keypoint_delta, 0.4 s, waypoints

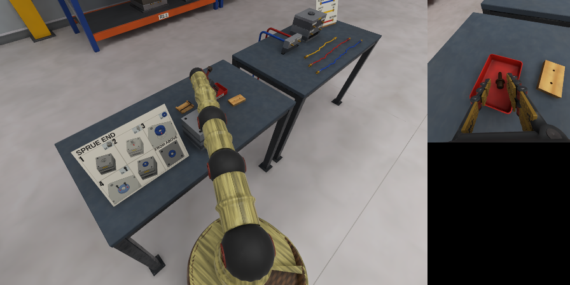R -5 852 1102, 29 76 57, 89 0 -45, 40. Camera 910, 0 79 62, 100 0 0

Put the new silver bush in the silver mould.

R499468499
